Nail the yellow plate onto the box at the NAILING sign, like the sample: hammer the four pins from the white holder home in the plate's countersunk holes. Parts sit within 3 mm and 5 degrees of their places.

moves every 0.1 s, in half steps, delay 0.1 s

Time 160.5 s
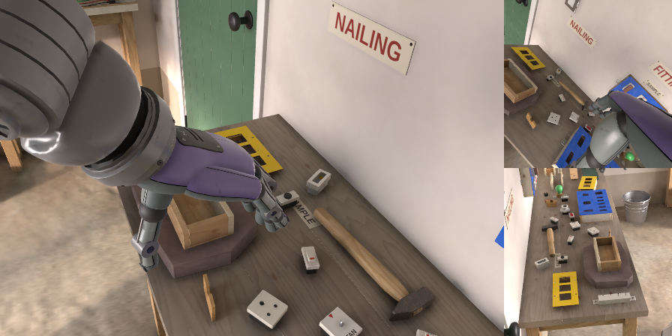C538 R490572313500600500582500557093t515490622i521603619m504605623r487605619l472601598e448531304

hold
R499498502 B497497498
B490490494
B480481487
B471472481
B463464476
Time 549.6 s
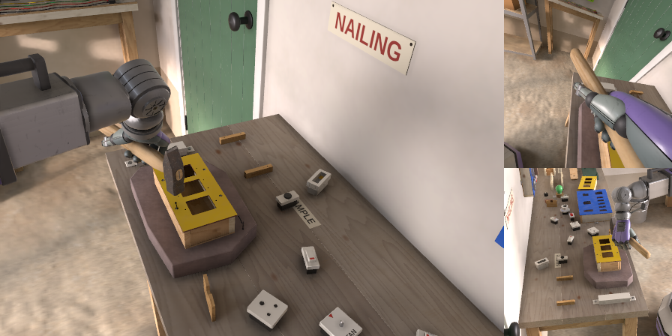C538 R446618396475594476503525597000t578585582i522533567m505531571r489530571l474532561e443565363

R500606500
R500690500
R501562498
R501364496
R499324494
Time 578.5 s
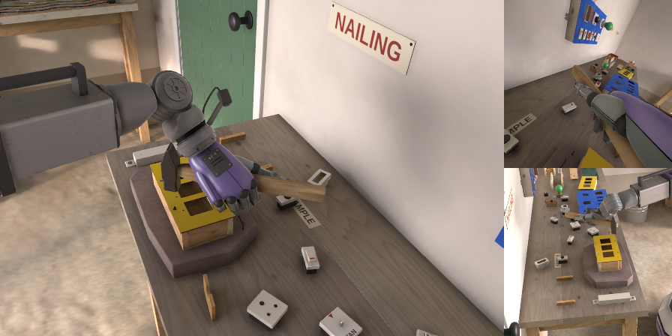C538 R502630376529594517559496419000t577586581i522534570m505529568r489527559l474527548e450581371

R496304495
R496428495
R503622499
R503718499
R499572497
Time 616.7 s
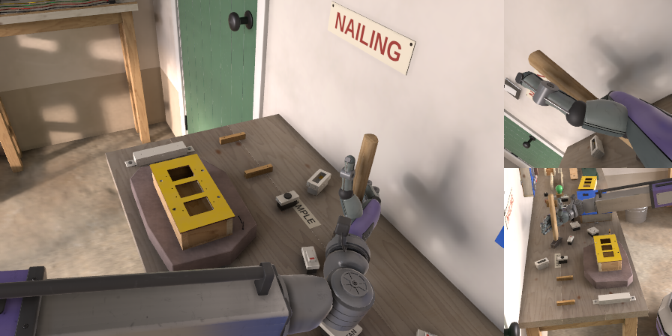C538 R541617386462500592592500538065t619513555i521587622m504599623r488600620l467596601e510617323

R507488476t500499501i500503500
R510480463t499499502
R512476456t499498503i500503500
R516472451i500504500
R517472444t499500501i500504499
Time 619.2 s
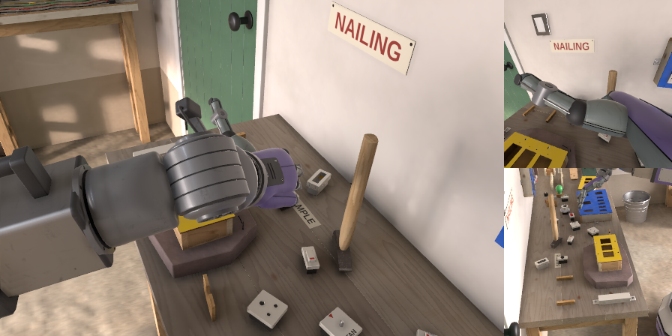C538 R501597363476580555591499541071t618512556i521598621m504599623r488600620l467596601e466566313

R453498539463498483500t500501500
R451500542465500484500
R448506550465500484500t501501498
R445510557468498484500
R439518570467498485500t500500499
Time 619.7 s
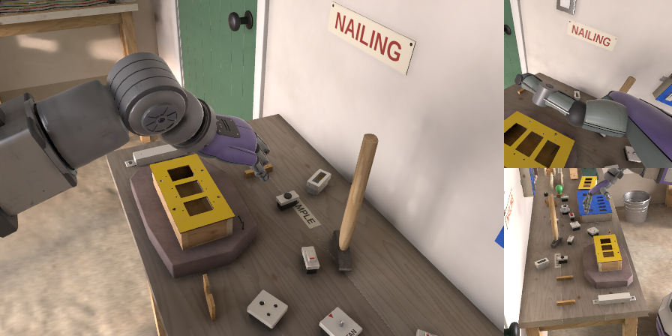C538 R489598373488595528591499542071t618513556i521598621m504599623r488600620l467596601e452559330

R436526580468498486500
R437528581473498487500
R444526574476498489500
R459518555481500492500t501501499
R474512533489500495500
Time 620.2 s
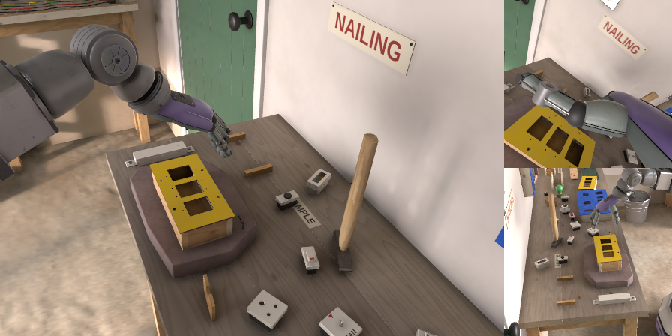C538 R475605391499600503590500543071t618513555i521598621m504599623r488600620l467596601e436561355

R486506515t500500499
Rt499499501
Rt499499502
Rt500500501
Rt501501499
hold
Rt500499500
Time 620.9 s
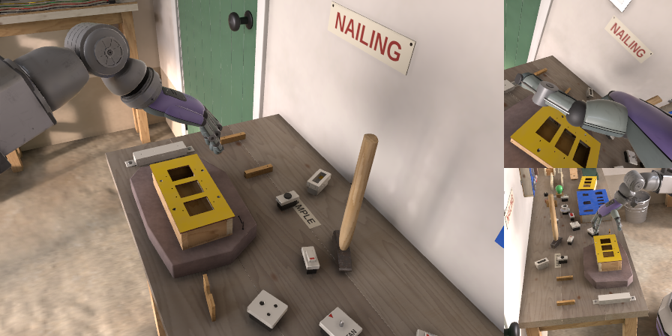C538 R473606394500600500590500543070t619513555i521598621m504599623r488600620l467596601e432562361

R502500497t499499502
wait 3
Rt501501498i500501500
Rt497493507i500506498m500503500
Rt479475530i500516492m500510496r500506497l500503499
Rt454462544i500527484m500519491r500513494l501509495
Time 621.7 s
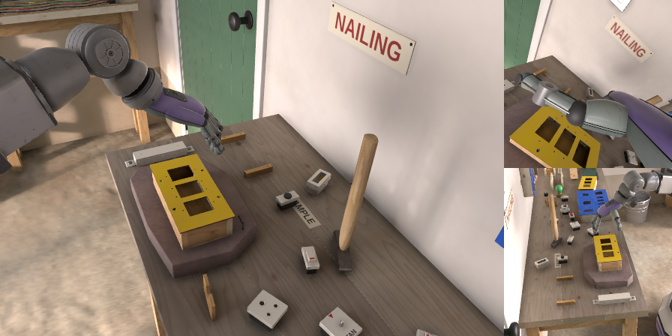C538 R473606394500600500590500543073t618511557i521599620m504599623r488600620l467596601e433562361

Rt428461540i500524483m500525485r500523488l501521484
Rt419474522i500516486m500523485r500523486l501522481
Rt443487506m500515489l500518481
Rt472495498i500504496m500507494
Rt490499498r500506494
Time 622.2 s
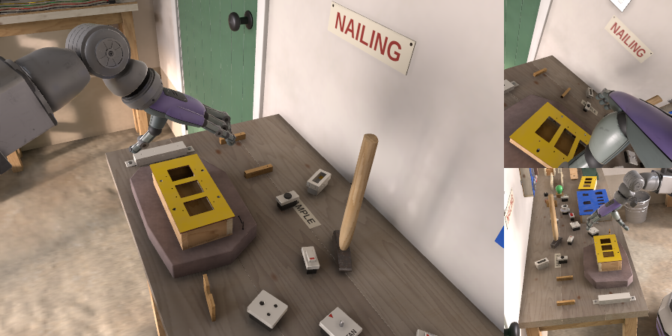C538 R473606394500600500590500543093t527464608i521629601m504630605r488626605l468620582e433562361

Rt494500498
Rt495501500i500496503m500498502r500498502l501498502
Rt497504502i500492506m500494505r500492507l502496506
Rt499508505i500489509m500491508r500489510l502493509
Rt500509508i500489509m500490509r500489509l502493509
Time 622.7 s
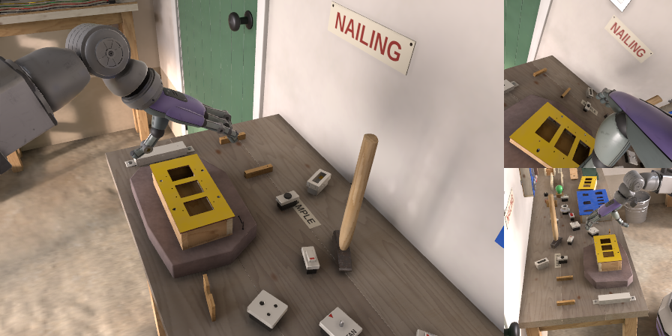C538 R473606394500600500590500543093t515464606i521627602m504630605r488628604l469622579e433562361

Rt500512508i500495504m500490508r500496504
Rt500504505i500495504m500495504r500496503l501496504
Rt500504503m500496503l501497503
Rm500499501
Rt500502500
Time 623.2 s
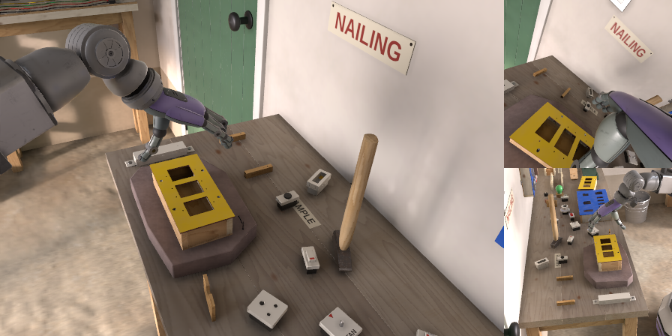C538 R473606394500600500590500543093t515476616i521616612m504618615r488618612l471614589e433562361

Rt500500499i500498501m500499501
Rt500505502i500496501m500497501
Rt500501500i500500499m499500500
Ri500502499m500501499
Rt500498499
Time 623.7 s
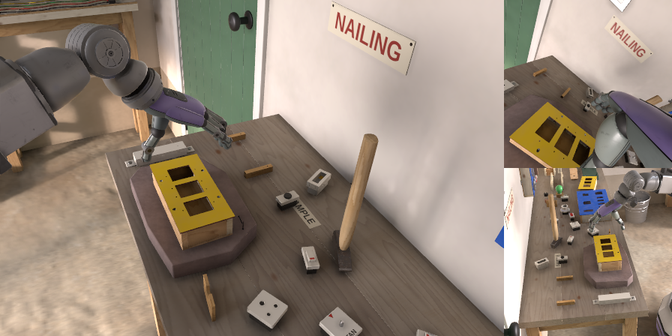C538 R473606394500600500590500543093t515480617i521613612m504616616r488617613l472612590e433562361

hold
hold
R499508497
R499522497
R501544498
R501558498
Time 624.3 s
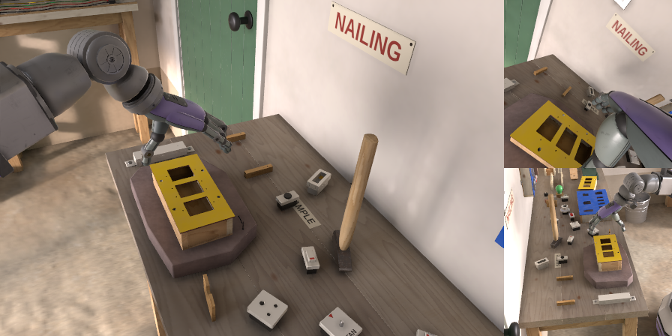C538 R473609394500600500590500543093t515478616i521615612m504617616r488617613l472612590e433564361

R501570498
R499568497
R499562497
R499550497
R501542498
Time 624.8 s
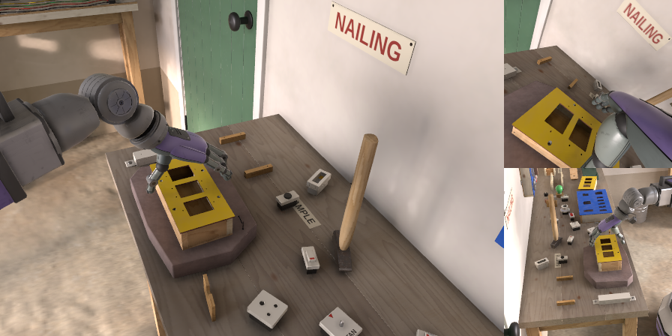C538 R473626394500600500590500543093t515478616i521615612m504617616r488617613l472612590e432577360

R501536498
R499530497
R499524497
R499512497
hold
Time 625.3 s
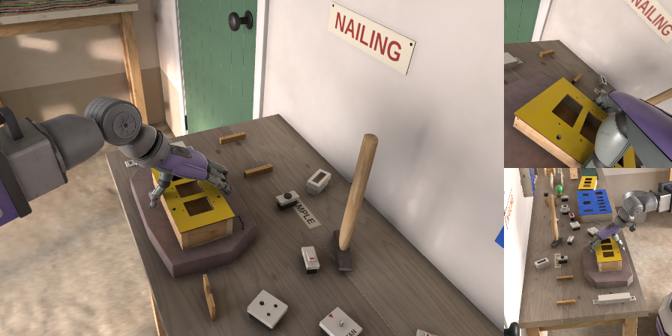C538 R473634394500600500590500543093t515478616i521615612m504617616r488617613l472612590e432584360

hold
Rt500502500i500497501m500499501r500498501l500499501
Rt500505502i500494503m500495503r500494504l500496504
Ri500495503
Rt500504502m500495503r500495503l500496503
Ri500497502m500496503l500496503
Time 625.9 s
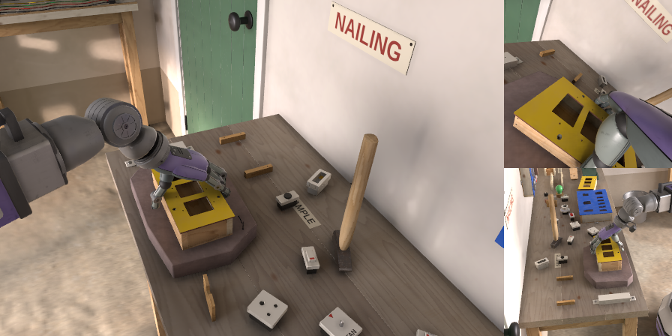C538 R473634394500600500590500543093t515482618i521611614m504613618r488612616l471609593e432585360

R499500497i500502499m500496503r500499500l500496503
Rt500501501m500495503l500495503
Rt500503502m500495502l500495503
Rm500494501l500495503
Rt500504502m500495501r499501500l500501499
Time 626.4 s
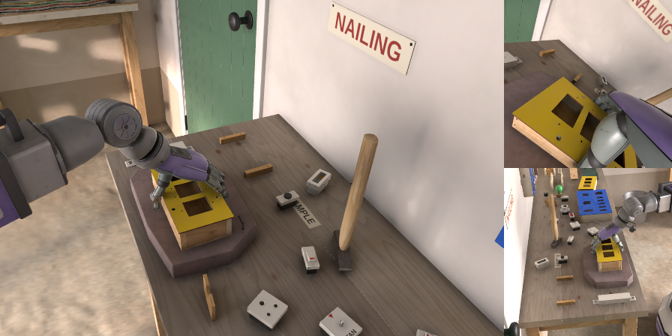C538 R473634394500600500590500543093t515485620i521613614m504606622r488611616l471602598e432585360

Rt500499500
Rm500494500
Rt500506501i500497501m500498500r500498501
Rt501522503i500491503m500495500r500496502
Rt501535503i500485505m500493501r501494502l500499501
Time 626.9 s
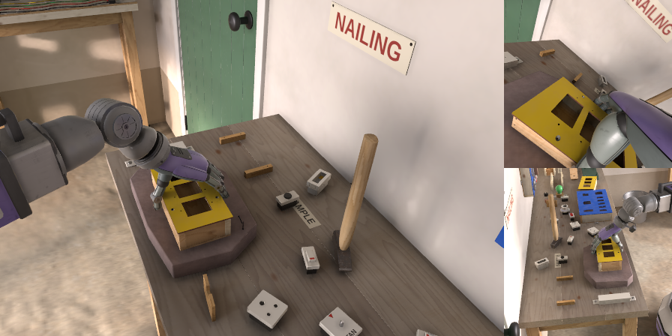C538 R473634394500600500590500543093t515487620i521611614m504601623r487611617l471604596e432585360

Rt501533502i500486504m500489501r500494502
Rt500529502m500487502r500493502
Rm500487501r500496502
Rm500487501r500497501
hold
Rr500495502
hold
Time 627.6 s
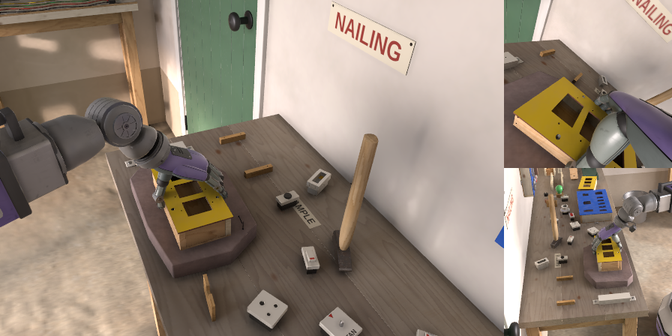C538 R473634394500600500590500543093t515494622i521606616m504601623r487609617l472603597e433585360

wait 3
Rt499529501r501493502
hold
hold
Rt498529501m501486501r500496501
hold
hold
R501492498r500498501
R501484498
R501478498
R499478497t497528500r500496502l501499501
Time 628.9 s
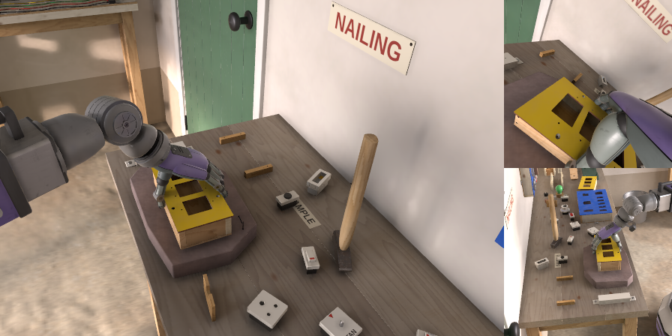C538 R473633394500600500590500543093t515495622i521607616m504601623r487609617l472603597e433584360

R499482497
hold
Rt497526500m501484501r500493503l500497502
hold
Ri499487504r500491503l500496502
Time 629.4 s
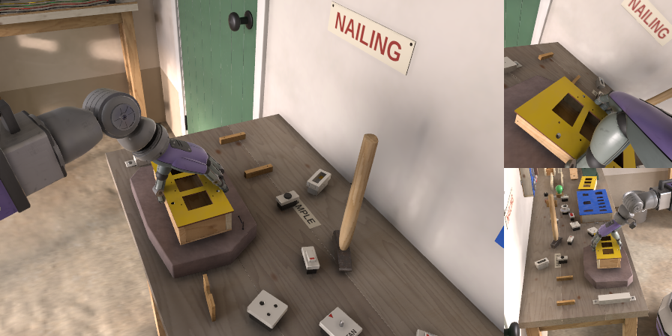C538 R473630394500600500590500543093t516496622i521608615m504602623r487610617l472603598e432582360

hold
Rt495526500i500487504r501491503l500498501
Rt494526500r501494502l500501500
hold
hold
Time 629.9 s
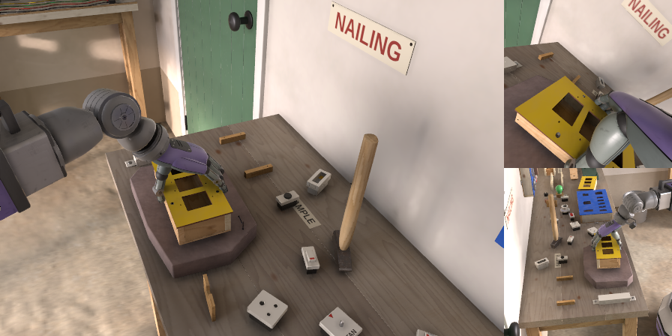C538 R473630394500600500590500543093t517495622i521608616m504602623r487609618l472602598e432582360

Rt494526500l501497502
hold
R501490498503500502500
R503480499511500505500
R506466499522500510500
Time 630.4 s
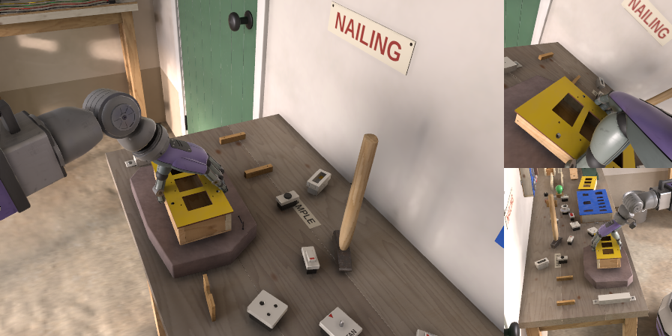C538 R473630394499600501590500543093t516495622i521608616m504602623r487609617l472602598e433581360

R508456498531500515500
R511454498534502518500t493526500l500497502
R510460499537500517500
R507468500537500517500
R507474497537500517500
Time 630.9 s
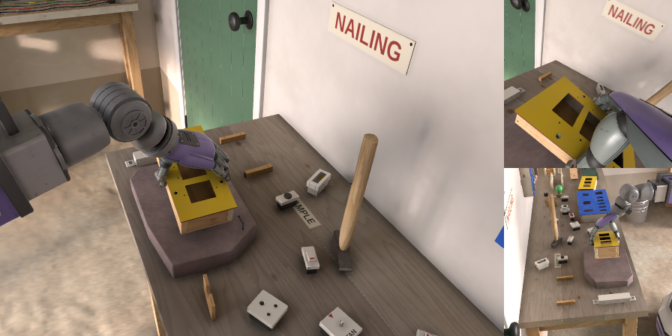C538 R475621395488596525590500543093t515495622i521608616m504602623r487609617l472602598e438576351

R507478497537500517500
R507478497537500517500
R504480498534500518500
R505480496534502518500
R505484496536502519500
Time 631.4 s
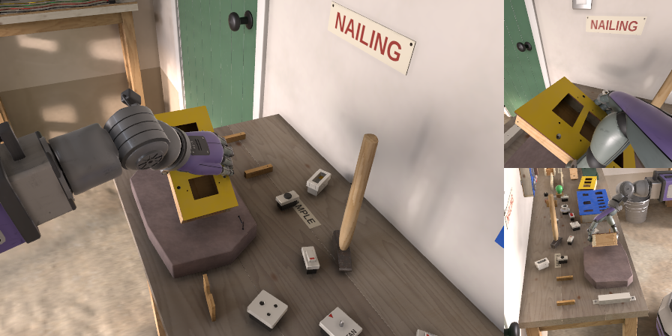C538 R476615397475581552590500543093t514495622i521608616m504602623r487609617l472602598e444579342

R506486499537500517500
R506490499537500517500
R504494498535500516500
R502498497535500516500
R502502497537500517500
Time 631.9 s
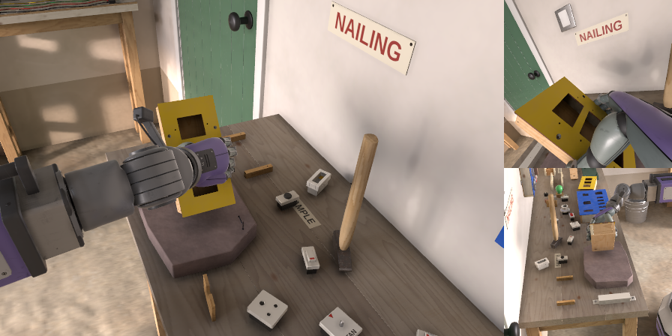C538 R477612397465557574590500543093t514495622i521608616m504602623r487609617l472602598e449586334

R502504497536500519500t495525500m502483501l499497502
R504502498536500519500
R501506498534500518500
R501512498535500516500
R499516497531500515500
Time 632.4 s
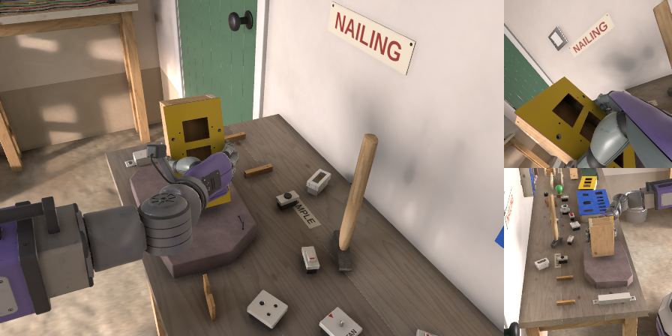C538 R478612398458527587590501543093t514495622i521608616m505602623r487609617l471602598e451599330

R501516498526500512500
R499512497516500508500
hold
Rt496524500m501483501r500493503
hold
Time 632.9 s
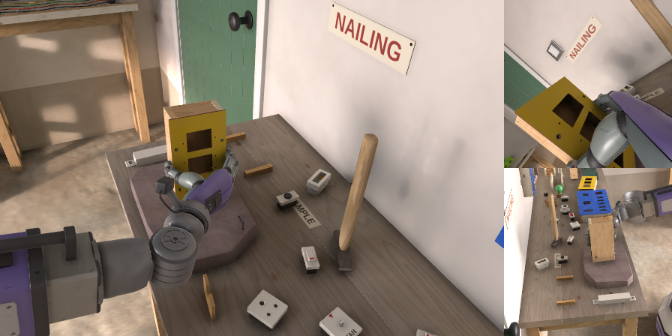C538 R478615398457507590590500543093t514495622i521608616m505602623r487609617l471602598e452610330

hold
Rr501490503
hold
hold
Rt496524500r501492503
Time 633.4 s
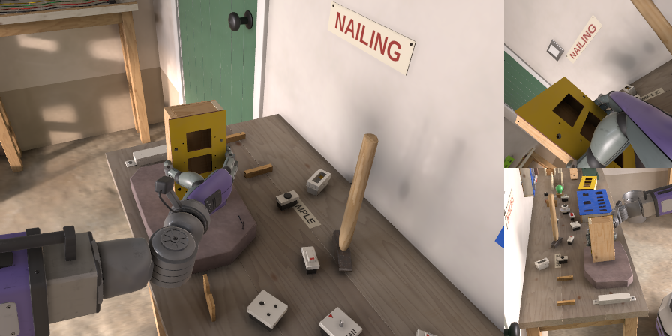C538 R478615398457507590590501543093t514495622i521608616m504602623r487609618l471602598e452610330

Rr501493502
R498496499
hold
Rm501482501r500494502
R498498499
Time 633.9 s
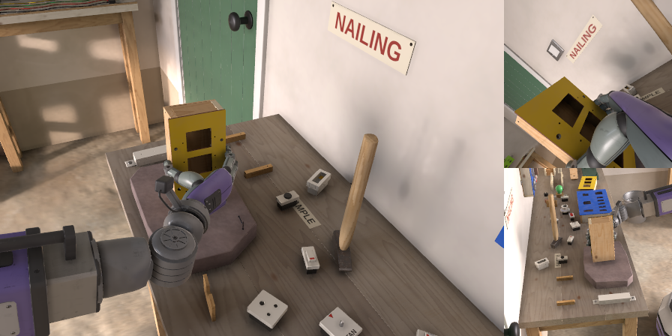C538 R478615398457507590590501543093t514495622i521608616m504602623r487608617l471602598e452610330

hold
hold
hold
hold
hold
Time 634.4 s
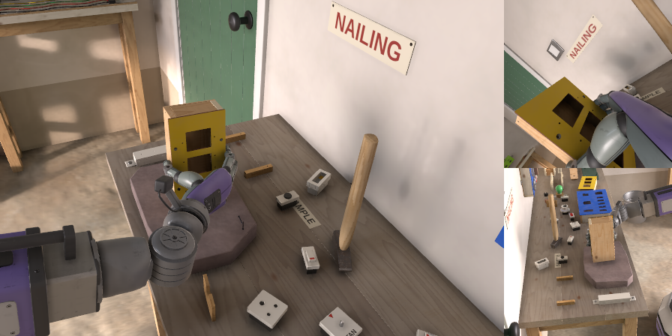C538 R477615398457507590590501543093t514495622i521608616m504602623r487608617l471602598e452610330

hold
hold
R499500497
R499504497
R499504497
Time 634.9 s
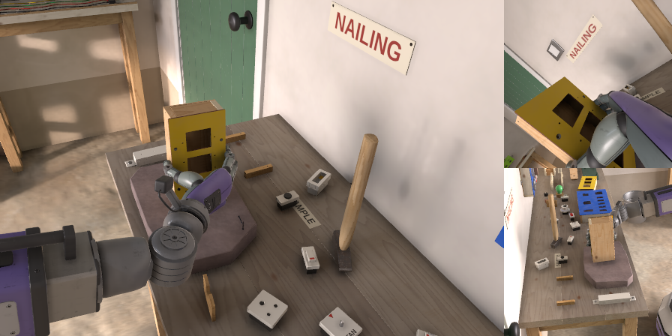C538 R477615398457507590590501543093t514495622i521608616m504602623r487608617l471602598e452610330

R498504499
R498504499
R500504500
R501496498
hold
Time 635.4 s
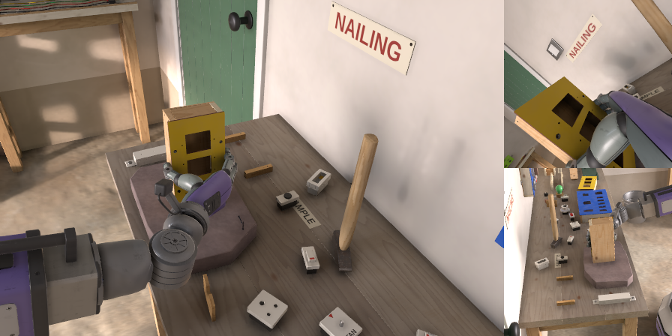C538 R477616398457507590590500543093t515495622i521608616m505602623r487608617l472602598e452611330

hold
hold
hold
hold
hold
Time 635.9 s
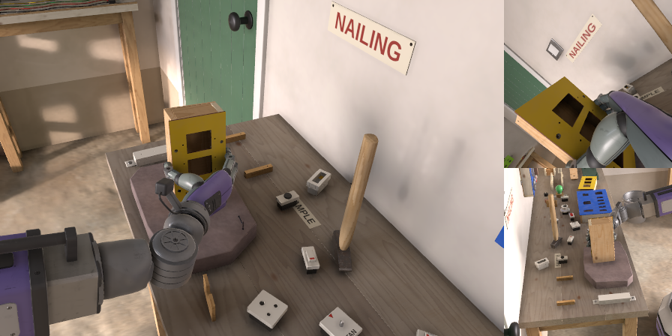C538 R478616398457507590590500543093t515495622i521608616m504602623r487608617l471602598e452611330

hold
R498500499
R498500499501500503500
hold
R499500497
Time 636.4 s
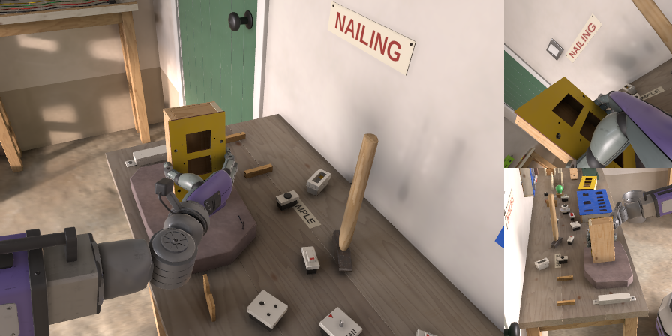C538 R477616398457507590590501543093t515495622i521608616m504602623r487608617l471602598e452611330

hold
hold
hold
hold
hold
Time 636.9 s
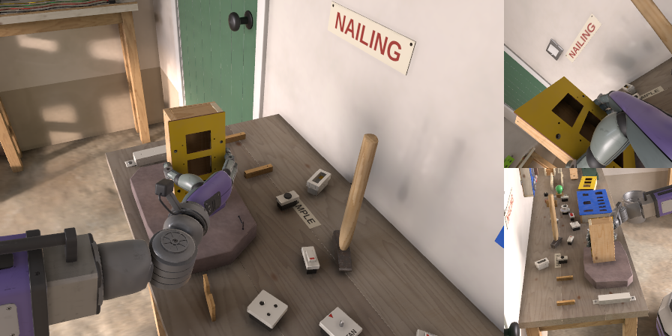C538 R477616398457507590590501543093t515495622i521608616m505602623r487608617l472602598e452611330

R499498497500500500500
hold
hold
R500498500
R499498497500500500500
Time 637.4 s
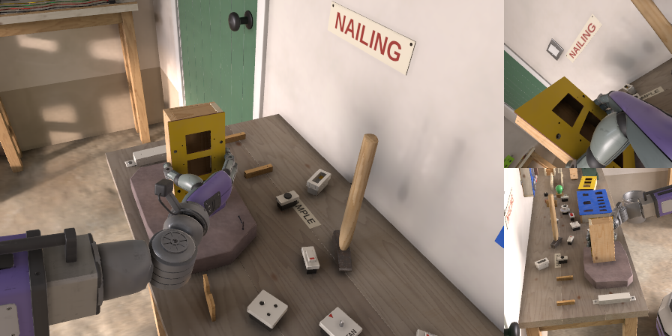C538 R477616398457507590590500543093t515495622i521608616m505602623r487608617l472602598e452611330

R499498497
hold
hold
Rt496523500m501481501r501494502l501498501
Rt498512501i500494502m501490501r500497501l500499501
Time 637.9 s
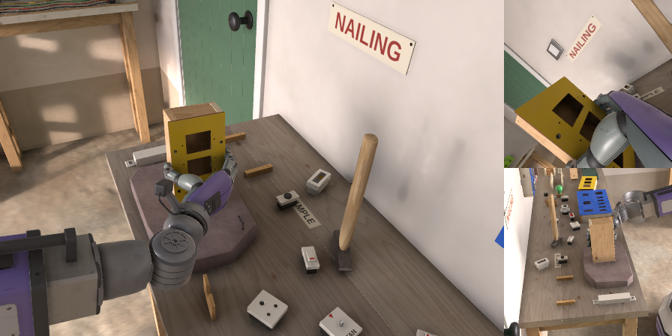C538 R477616398457507590590500544093t515495622i521608616m504602623r487608617l471602598e452611330

Rt499500500i500501500m500501500r499500500l499500500
Rt500499500r500501500l499500500
Ri500500499r500501500l500501499
Rt499500500i500499499m500500501r500500499l500502499
Rt500500501i500500499m500501500r500500499l499503498
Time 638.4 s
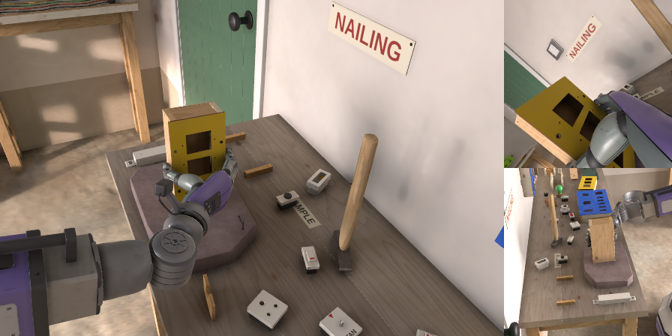C538 R477616398457507590590500543093t515493622i521610615m504604623r487611617l471603597e452611330

Rt500496500i500505497m500504499r500501498l500504497
Rt500490495i500511493m500510494r500508495l501505496
Rt502485492i500514491m500515491r501509494l501505496
Rt501485492i500514489m500512491r501511492l500508493
Rt499489493i500511491m500510492r501511492l498510491
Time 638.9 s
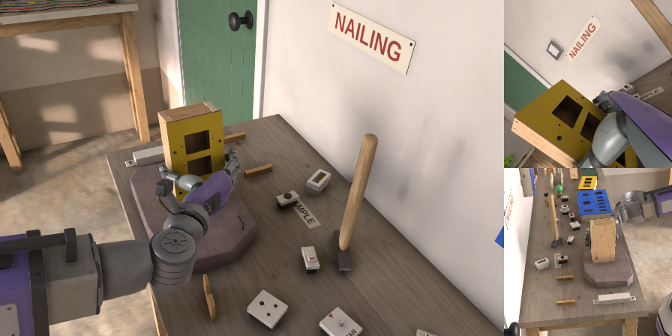C538 R477616398457507590590500543093t515482618i521620608m504614618r487617612l472609593e452611330

Rt500494495r500508493
Rr500506496
Ri500500499r500502499
Ri500499501r500500501
Ri500498502r500498502
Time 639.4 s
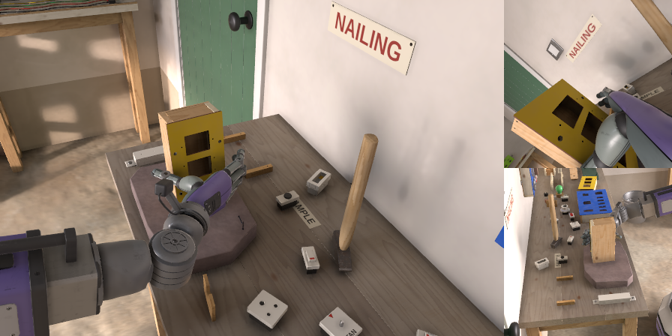C538 R477616398457507590590500543093t514470612i521630599m504624610r488629603l470619584e452611330

Rt500501499i500497503r500497502
Ri500497503r500497502
Ri500497503
Ri500497503
Ri500497502
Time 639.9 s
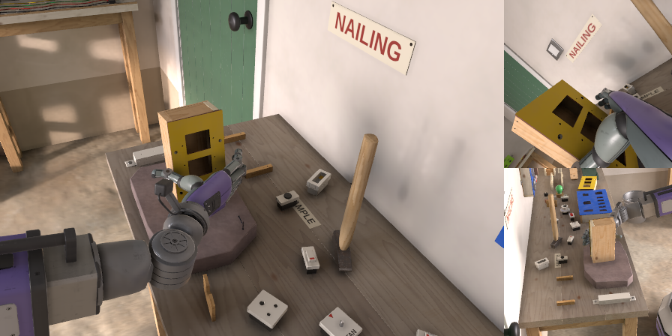C538 R477616398457507590590500543093t514471610i521626603m504624610r488625606l470619584e452611330

Ri500497502
hold
Rt501499499
hold
hold
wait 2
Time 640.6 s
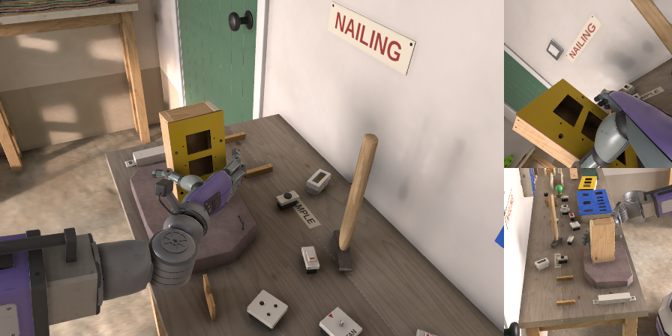C538 R477616398457507590590500543093t514471610i521623606m504624610r488625606l470619584e452611330

R506496487499500502500
R513492473496502499500
R524484449491502496500t500499500
R531472434484500492500
R530460436476500489500
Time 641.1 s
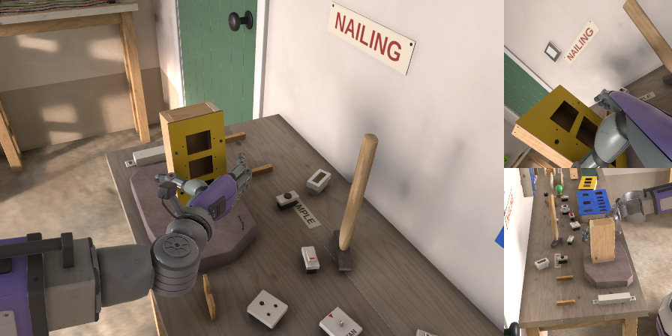C538 R481614391458512590590501543093t515470610i521623606m504624610r488625606l470619584e453608326

R523450450469500485500
R514444464464500481500
R512442474464500481500
R508442481463500483500
R505444489463498483500
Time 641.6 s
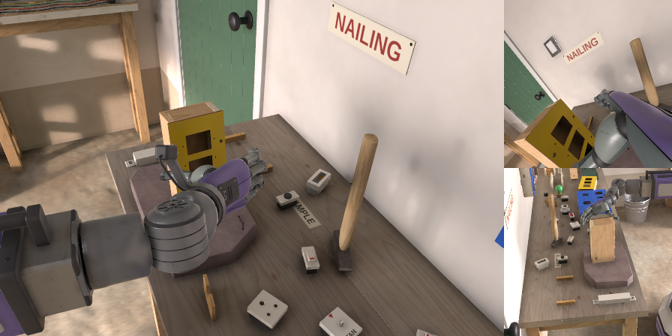C538 R486603381461541582591501542093t514470610i521623606m504624610r488625606l470619584e457589318

R501446496464498481500
R498446503464500481500
R493446510464500481500
R491446518462500482500
R488446521462500482500
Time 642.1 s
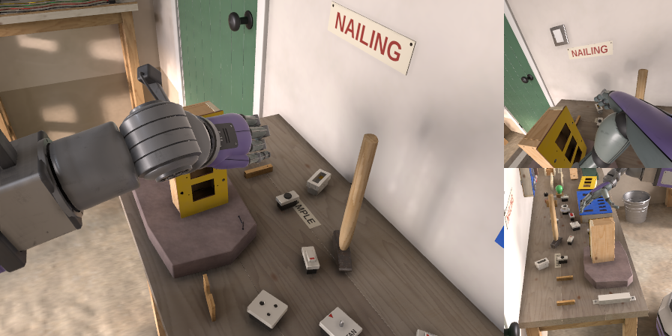C538 R486591381470570564591501542093t514470610i521623606m504624610r488625606l470619584e455566324

R486448524464500481500
R486456529464498481500
R484462532463498483500
R482470534463500483500
R481476536464500481500
